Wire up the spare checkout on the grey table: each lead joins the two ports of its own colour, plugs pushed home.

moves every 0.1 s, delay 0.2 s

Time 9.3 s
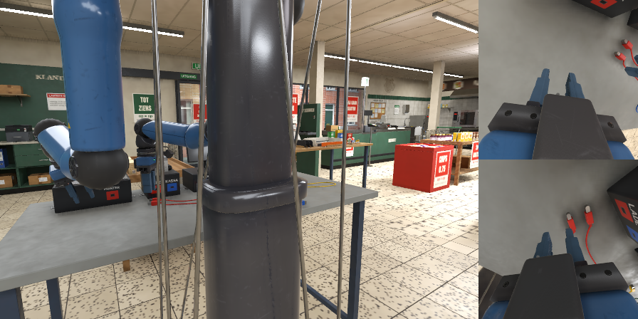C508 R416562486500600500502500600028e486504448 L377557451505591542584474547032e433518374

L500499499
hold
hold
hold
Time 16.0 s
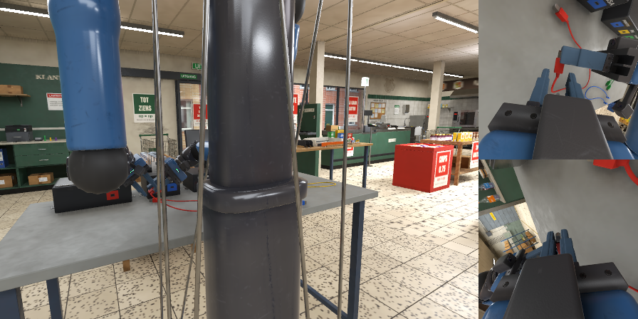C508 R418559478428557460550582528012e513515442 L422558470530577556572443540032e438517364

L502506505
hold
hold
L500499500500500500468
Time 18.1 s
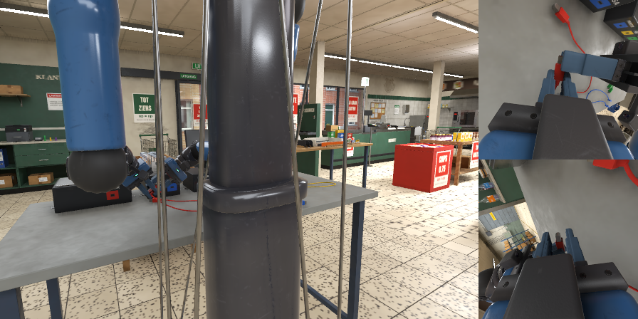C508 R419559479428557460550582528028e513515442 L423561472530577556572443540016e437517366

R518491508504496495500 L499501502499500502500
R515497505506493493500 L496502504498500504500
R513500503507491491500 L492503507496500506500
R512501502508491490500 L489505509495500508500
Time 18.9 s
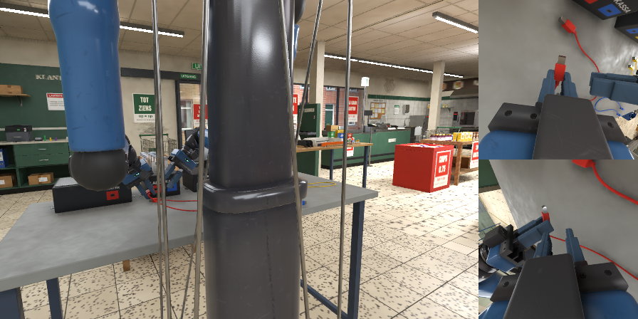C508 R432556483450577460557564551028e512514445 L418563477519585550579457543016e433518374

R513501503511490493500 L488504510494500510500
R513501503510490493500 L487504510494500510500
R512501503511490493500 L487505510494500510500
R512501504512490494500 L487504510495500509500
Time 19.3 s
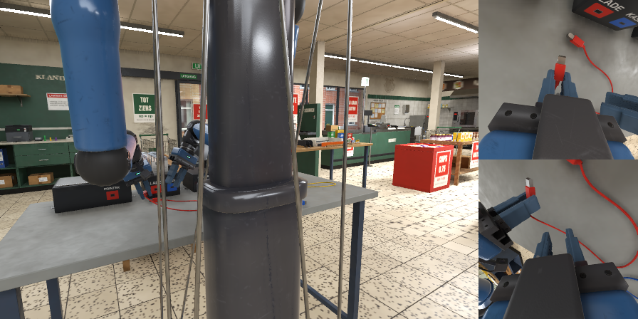C508 R438556484466588467555547569028e511514444 L413565482505591542585474546016e431517382

R512501505512490494500 L488504510495500509500
R512500504512490495500 L488504510494500510500
R512500504512490496500 L488504510495500508500
R512500505512490496500 L488503509497500505500
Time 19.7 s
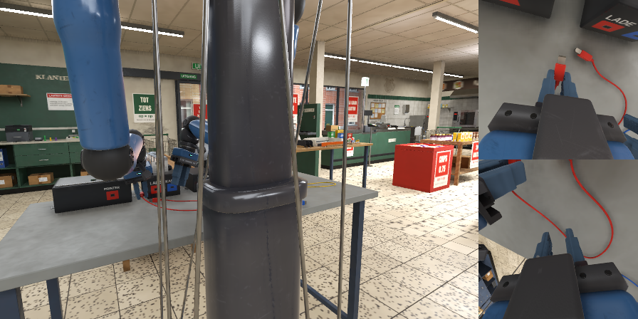C508 R444557486480596479547528583028e511514442 L407568487491594534587491548016e430516390

R511500505512490496500 L488503508498500503500
R510500505512490497500 L489502507
R508500503510492498500 L491501506
R506499502507495499500 L494501504
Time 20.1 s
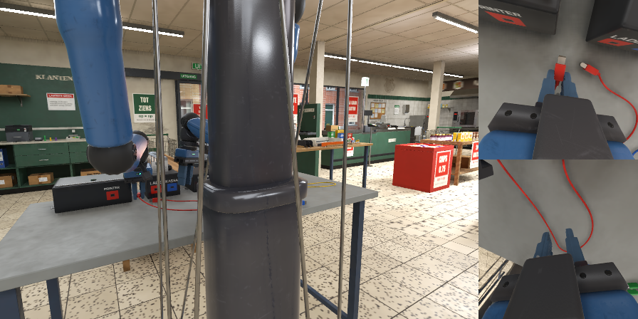C508 R449557488488599495534509593028e514516438 L402569491484594530588500548016e428514396

R503500501504497499500 L497500503
hold
hold
hold
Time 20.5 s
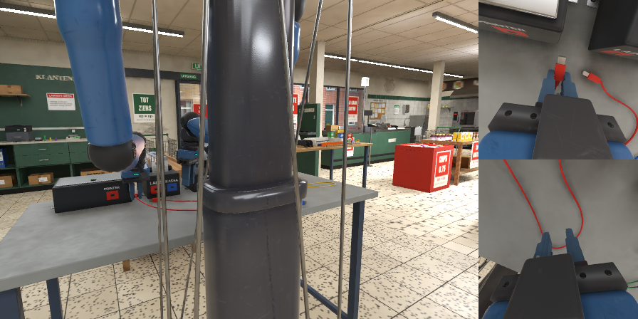C508 R451557489490599503527500596028e516516436 L400570493484594530588500548016e428514398

R500499500 L496500497
L490500495500500501500
L482500492
L477500490
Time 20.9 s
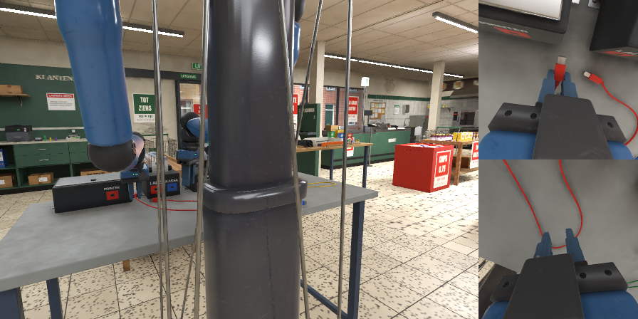C508 R451557489490599503528500596028e515516436 L397570492484594530588500548016e427514397

L476500489
R500500500 L476499489
L478499490
L482500492
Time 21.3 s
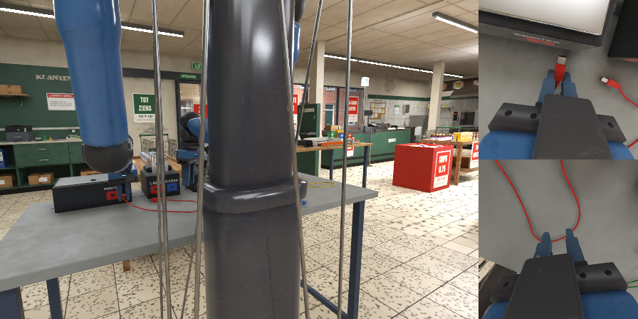C508 R451557489490599503528500596028e515516436 L387570488483594530588500548016e425514396

L488500497
L493499502
L496499505
L497500506
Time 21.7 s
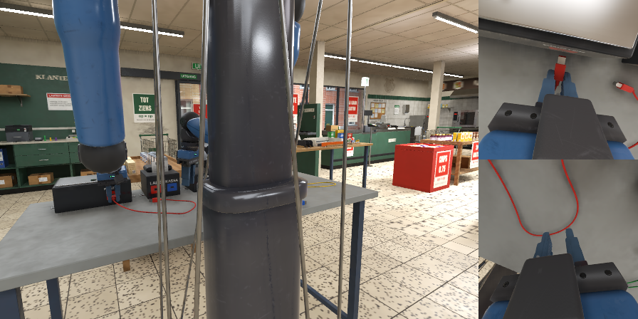C508 R451557489490599503528500596028e515516436 L381570487483594530588500548016e423514396

L498500506
L498499504
L499500503
hold
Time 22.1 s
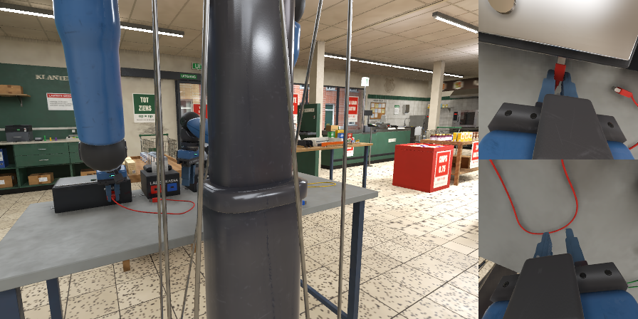C508 R451557489490599503528500596028e515516436 L380570489483594530588500548016e422513398

hold
L498500505
L496500508
L494500510
L494500512
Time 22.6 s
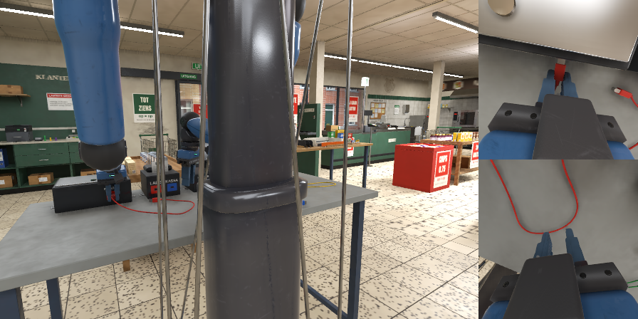C508 R451557489490599503528500596028e515516436 L379570490483594530588500548016e422513400

L494500511
L495500510
L495500508
L497500507
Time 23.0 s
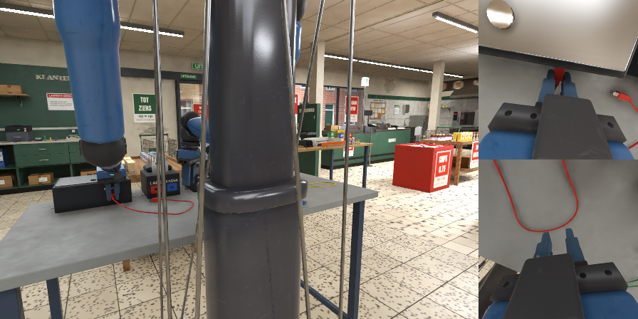C508 R451556488490599503528500596028e515516436 L378570491484594528588501548016e420512402

L499500503
L501500499
L502500499
hold
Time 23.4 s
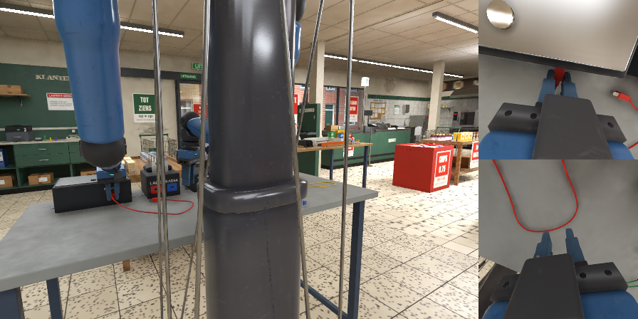C508 R451557489490599503528500596028e515516436 L378570491484594529588500548016e421512400

hold
L501499500500500500516
hold
hold
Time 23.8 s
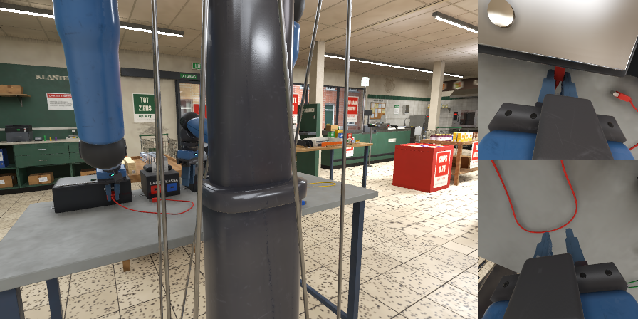C508 R451557489490599503528500596028e515516436 L378570491483594530588500548016e421512400

hold
L501500499
hold
R499500500 L500499499
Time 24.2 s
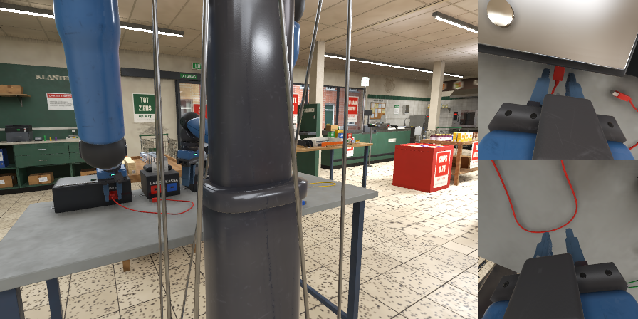C508 R451557489490599503528500596028e515516436 L379570491483594530588501548032e421513400

R493501502501498500500 L502494497
R485502504502495500500 L504489493
R474503506504491499500 L507483488
R463504508506487499500 L508479484501500499500
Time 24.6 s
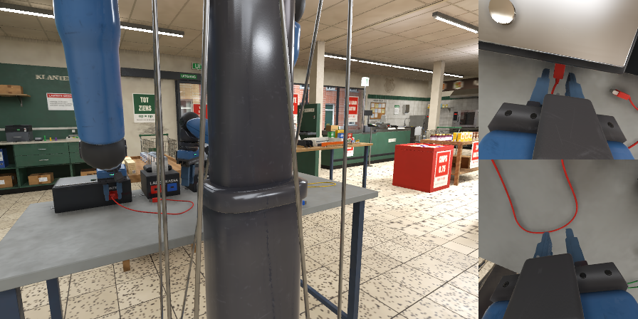C508 R449557490490599504525499597028e513515437 L379568489483594530588500548032e422513398

R457505509507485500500 L509483477502500497500
R454506510507484501500 L509490470503500494500
R453508511507484501500 L510494462505500492500
R454511511507485501500 L512494457506500491500
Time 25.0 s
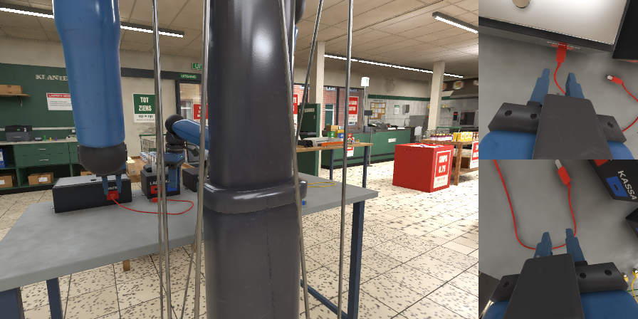C508 R432560494490599511505490599028e501512443 L383560481486594532588497548032e426516389

R463512510506488501500 L512494456505500491500
R473512507504491501500 L511495459504500491500
R486508505502495501500 L509496470504500493500
R496503502 L506498482502500496500
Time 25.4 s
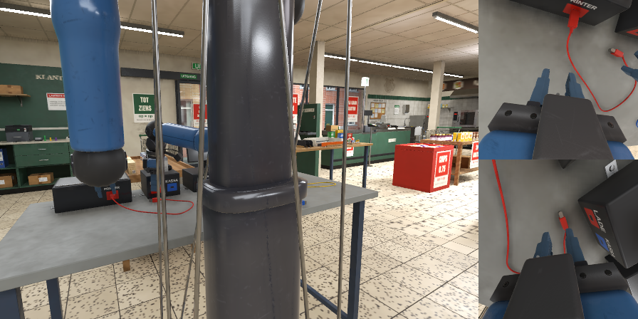C508 R414565499487598517485481597028e489505448 L387558462499592539586481547032e434518373

R500501501 L502499492501500498500
hold
L500500500
hold
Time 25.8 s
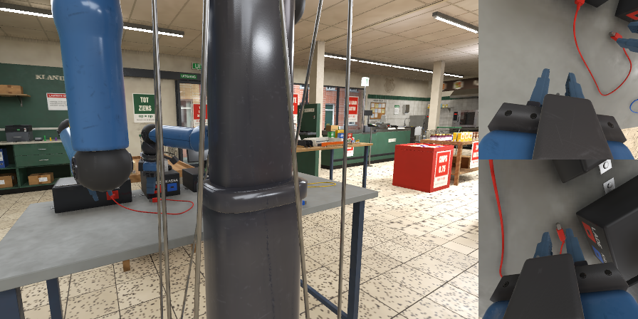C508 R412566500486597518482480596028e489505449 L389557455505591542585474546032e437517369

R500500500
R499502500501498499500
R499505501501496498500
R498509502501494497500 L500500500
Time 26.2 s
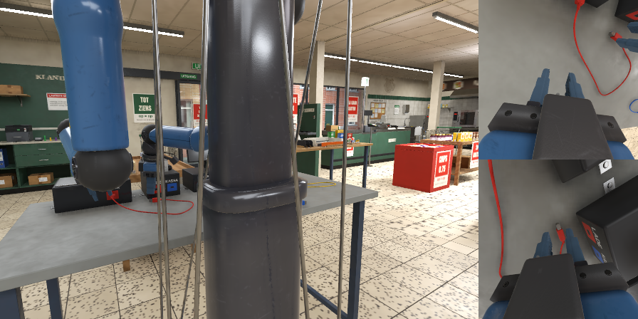C508 R412567500486597518482480596028e488505449 L389557455505591542585474547032e437517369

R497513502501494496500
R497514502501496497500
R498515502501497498500
R499512502
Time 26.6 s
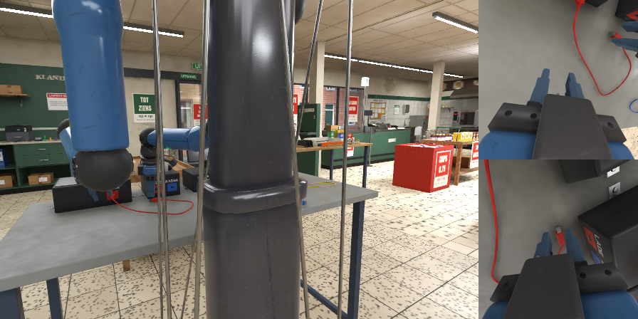C508 R411571501489598518473479594028e485502450 L389557455505591542585474547032e437517369

R499507501
R500503501
R500501500
hold
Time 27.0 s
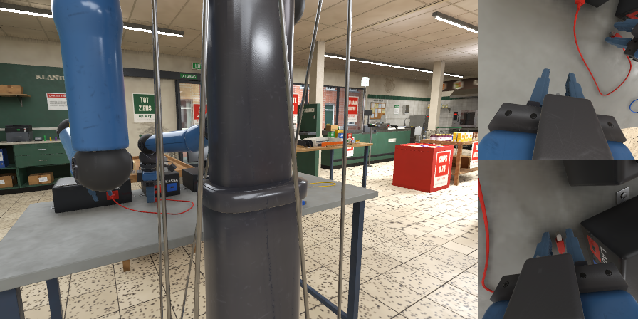C508 R410576502490598519471479593028e483501451 L389557455505591542585474547032e437517369

R500500500500500500472
hold
hold
hold
hold
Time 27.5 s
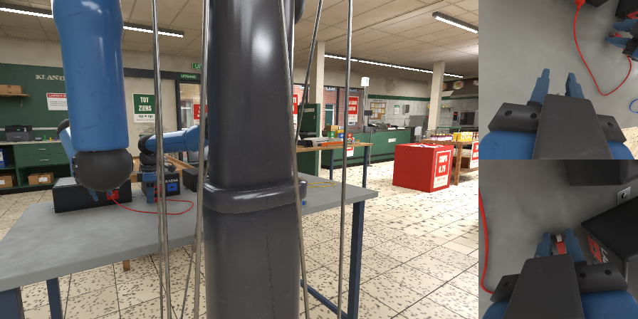C508 R410576502490598519471479593014e483501452 L389557455505591542585474547032e437517369

hold
hold
hold
R501495499
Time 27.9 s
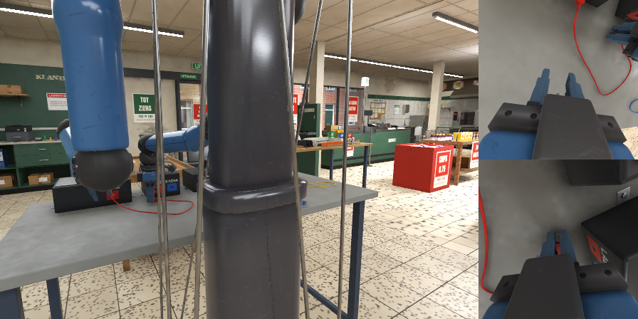C508 R410576502490598519471479593012e483501452 L389557455505591542585474547032e437517369

R502488497499501500500
R504482495498503499500
R506480494496505499500
R507486493493508498500
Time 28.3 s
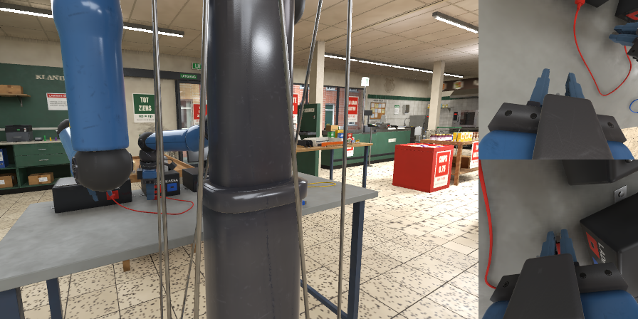C508 R411571501491598518473481594012e484502451 L389557455505591542585474547032e437517369

R508493493490511497500
R508497494489513498500
R508498495489513498500
R509498494489512498500 L501500500
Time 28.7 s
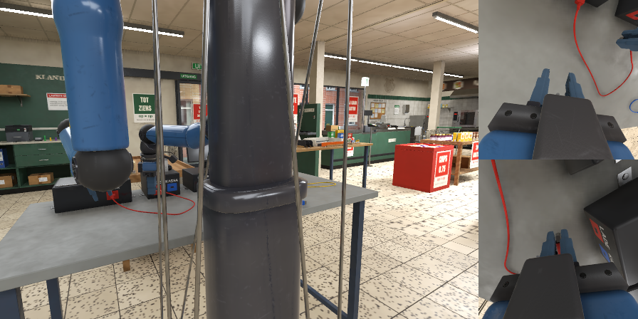C508 R414567498495600505488494599012e484502452 L389557455505591542585474547032e437517369

R508498493489512499500 L503500501
R508498493489513500500 L507499503501500499500
R507497494489513501500 L511499505501500497500
R507497494489513501500 L515499507502500497500
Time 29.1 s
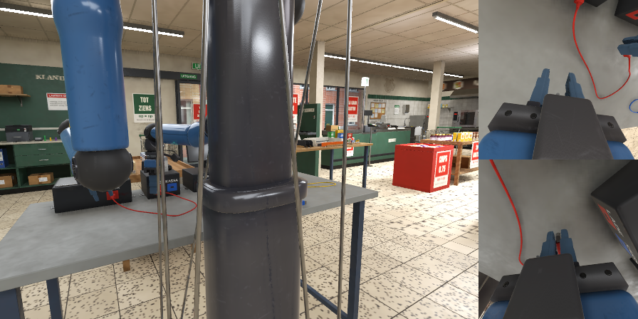C508 R418567495495599489508511599012e485501455 L390557455505590542584473546032e437517369

R506498494489513502500 L518499509502500497500
R507497494489513502500 L519499510502500496500
R506497494489512503500 L519499510503500496500
R506497494489512503500 L519499509503500496500
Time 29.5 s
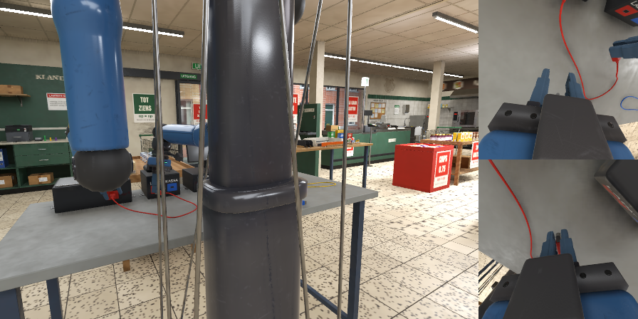C508 R420565492489596474527528592012e489502457 L398557459510589545583468546032e437517368

R506497494490513504500 L519499509502500496500
R505497494490513504500 L519499509502500496500
R505497495490513505500 L519499509503500496500
R505496495490513506500 L519499509503500496500
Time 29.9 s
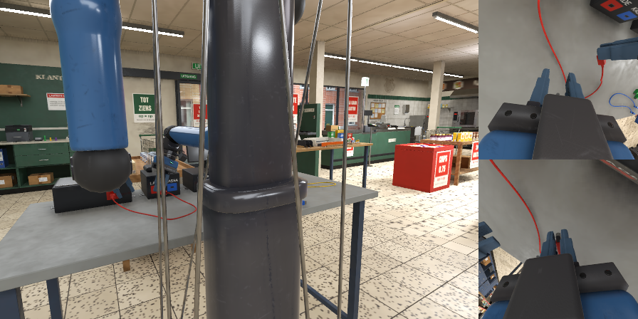C508 R423564489476590463541544580012e495505457 L407556463515587548581461545032e437517366

R505496495490512506500 L519499509502500496500
R505496495491512506500 L518499509502500496500
R505497496491513506500 L518499509502501496500
R505497496492513507500 L519499509503501496500
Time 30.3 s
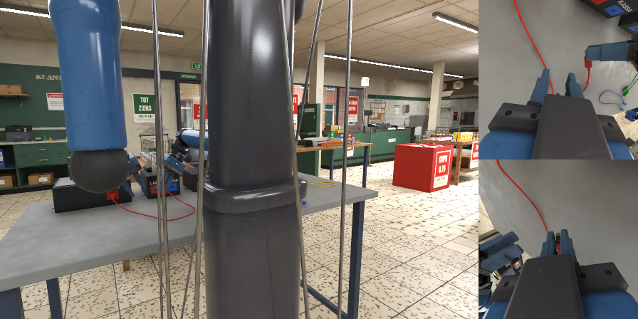C508 R425563487460581457551559563012e502509454 L415556467520584550578455544032e437517365

R504496496492513508500 L518499509503500496500
R505496497492513508500 L519499509502500496500
R505496497493512508500 L519498509502500496500
R504496497494512509500 L517498509503500496500
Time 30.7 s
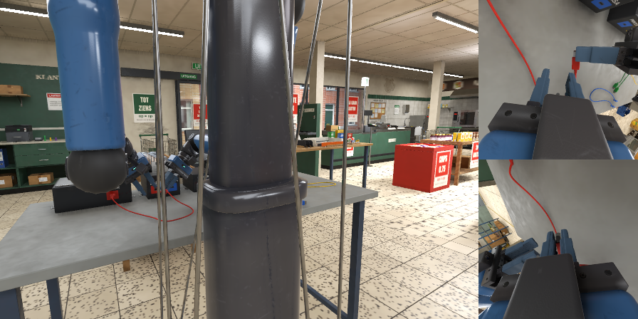C508 R427561485442569457554572544012e510513448 L424556470526581553575449541032e437517365

R503496498494511508500 L516499508502500496500
R503497498496508506500 L512499506501500497500
R502498499498505504500 L507499503
L503500501501500499500
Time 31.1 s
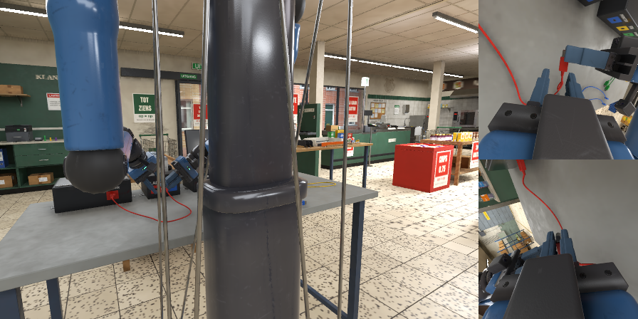C508 R429559484428559463551581530012e516515442 L431555474530578555572444540032e436517365

R500500500
R500500500500500500500
L500500500
hold
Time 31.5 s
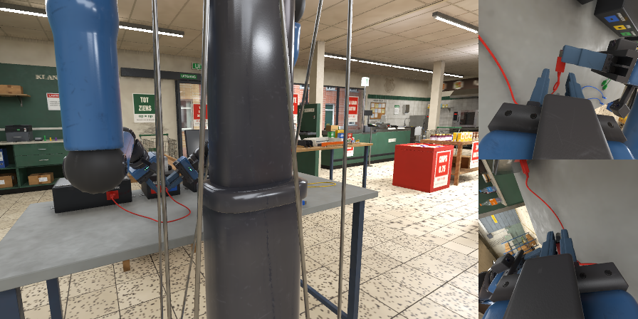C508 R429559484426557464550582528012e517515441 L431555474531577556572443540032e436517365

L501502502
L503505505
L504508507
L504510509
L504508508500499501500
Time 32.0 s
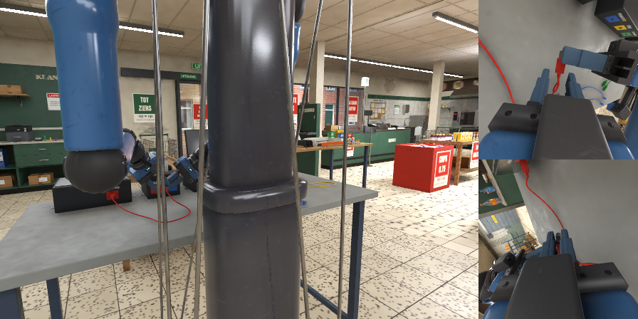C508 R429559484426557464550582528012e517515441 L432557475531577556572443540032e435517366

L503505505
L501502502
hold
hold
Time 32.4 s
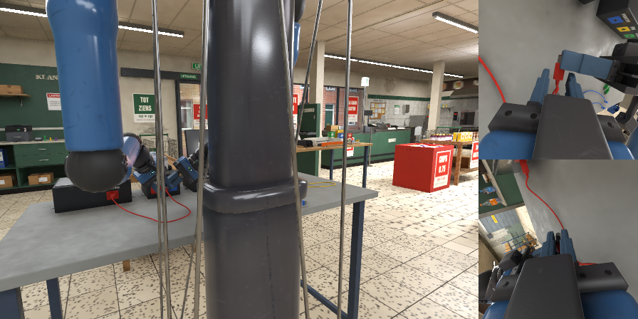C508 R429559484426557464550582528012e517515441 L434560478530577556572443540032e435517368

L500500500500500500468
hold
L501500500
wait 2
L500500500
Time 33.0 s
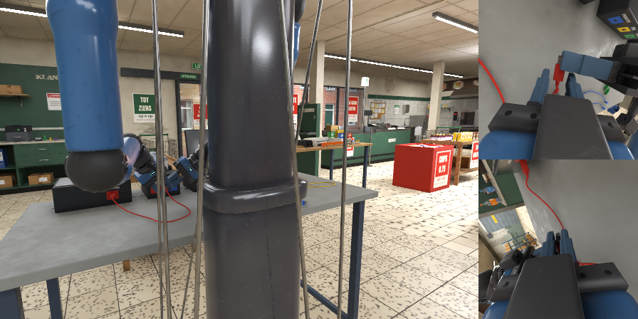C508 R429559484426557464550582528012e517515441 L434560478530577556572443540021e435517368

hold
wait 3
R500500499500500500516
hold
hold
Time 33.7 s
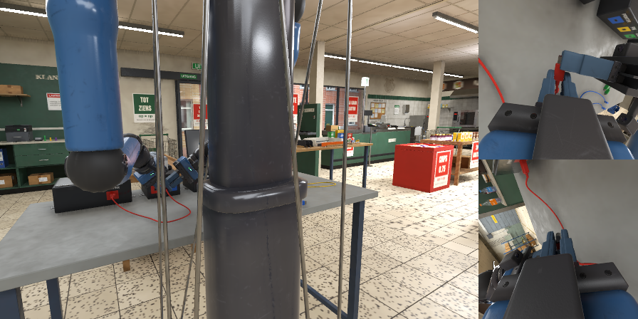C508 R429559484426557464550582528012e517515441 L434561478530577556572443540016e435517368

hold
hold
hold
R503497502
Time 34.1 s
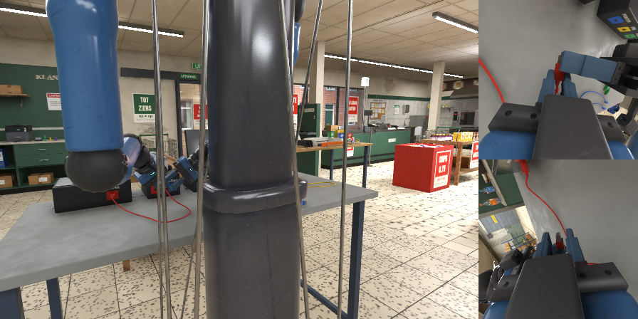C508 R429559484427557464550582528028e517516441 L434561478530577556572443540016e435517368

R507494504
R513491507501501499500
R520490509502501497500 L500500500
R524492510505502495500 L498501503499500502500
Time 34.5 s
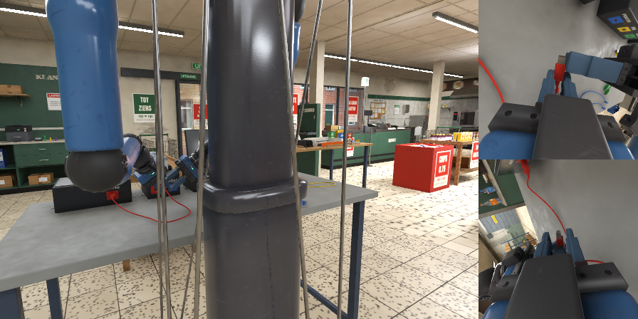C508 R432557486427558464551581528028e518516440 L434561478530577556572443540016e435517368

R525497510508504492500 L495503508497500505500
R524501509510505490500 L492505512494500508500
R524503509512505490500 L489506517493500511500
R525503510512504490500 L487507519492500513500
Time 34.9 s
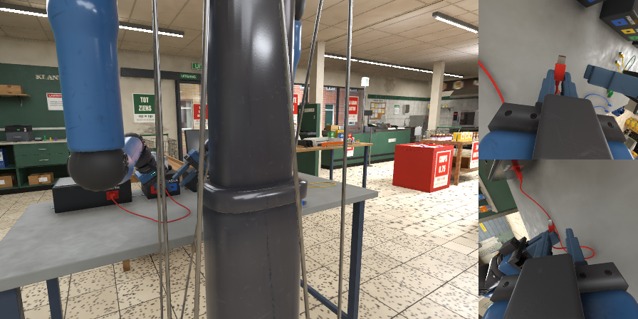C508 R443555490432569475561572533028e522517435 L432562482524582552576451543016e434518373

R526502510512504489500 L486508520492500514500
R526502510513504489500 L487507520492500514500
R526502509513504490500 L487507520492501514500
R525501509513503490500 L486507519492501514500
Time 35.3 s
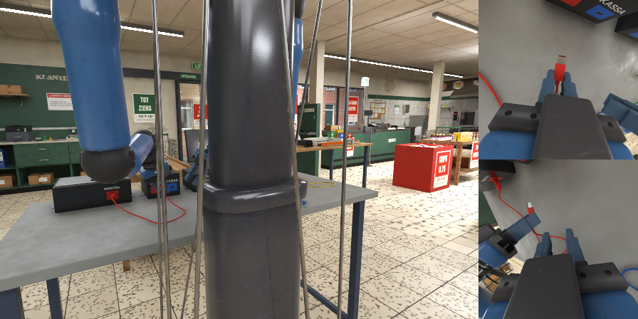C508 R455556494444583494574553541028e526517428 L426566491506590542584473547016e432516387

R525501510513503490500 L487506519492500513500
R523501509512502491500 L488505518493500511500
R518500507509502493500 L489504516495500508500
R512500504506501496500 L491503513498500505500
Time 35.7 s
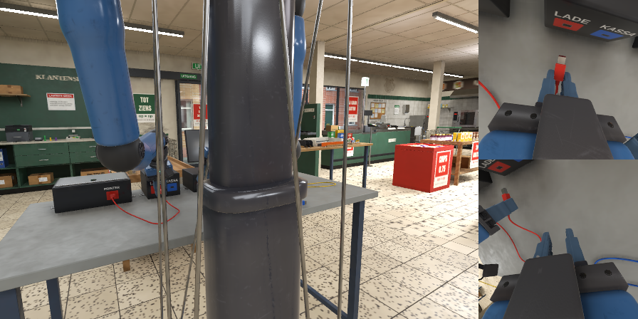C508 R466557498458590513583533546028e530517422 L421569500487594532588495548016e432513401

R505500502503500498500 L493502511
R502500500 L495502508
L497501505
L498500502
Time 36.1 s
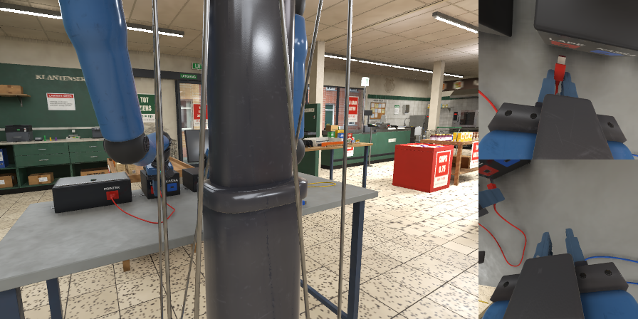C508 R470557499462591518584526547028e531517420 L418570505483594530588500548016e432511408

L499500501
hold
hold
L500499500
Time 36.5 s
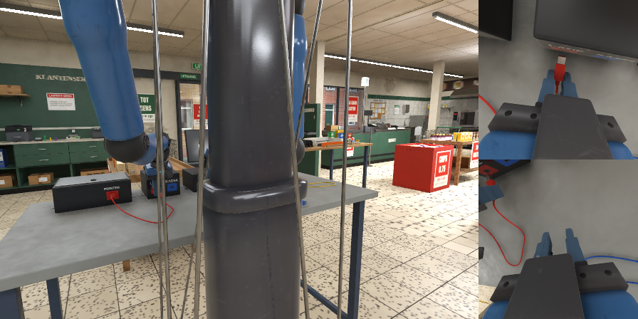C508 R470557499462591518585526546028e531517420 L417570506483594530588500548016e432510408

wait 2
L499499502
L498499504
L498499505
L497500505
L497500505
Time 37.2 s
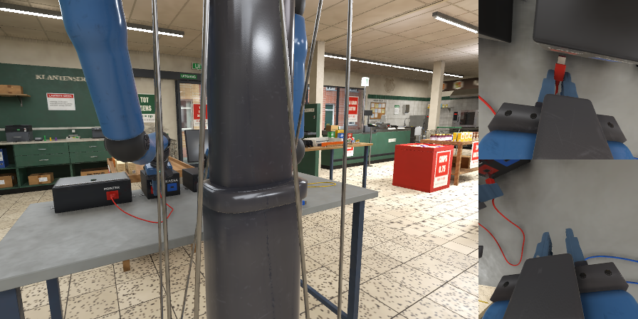C508 R470557499462591518585526546028e531517420 L417570507483594530588500548016e431510410

L497499505
hold
L498500503500500500500
hold
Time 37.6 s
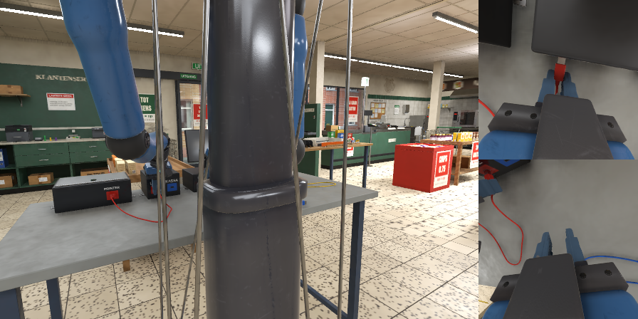C508 R470557499462591518585526546028e531517420 L416570509484594530588500548016e431509412

hold
L497500505
L496500507
L494500509
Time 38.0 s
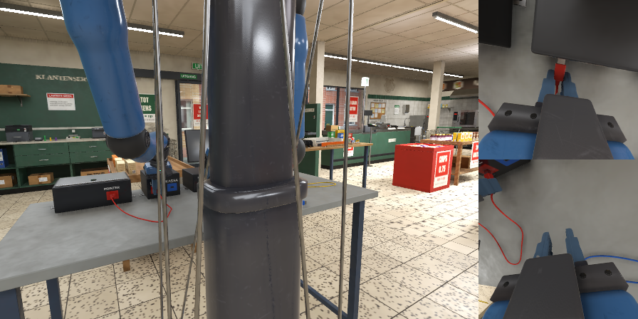C508 R470557499462591518584526546028e531517420 L416570509484594529588500548016e431508412

L493500511
L492500513
L491500515
hold
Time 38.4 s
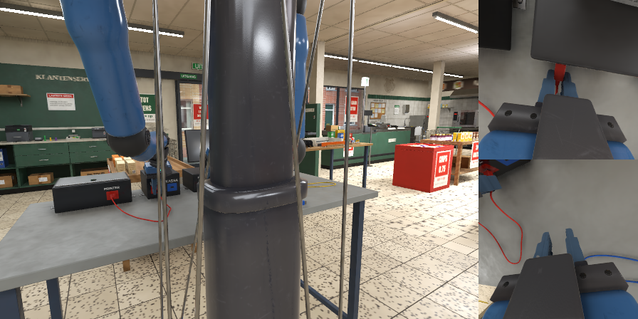C508 R470556498462591518584526547028e531517420 L415570510484595529588500548016e430507415

hold
L495500509
L496500506
L498500503
L500500500
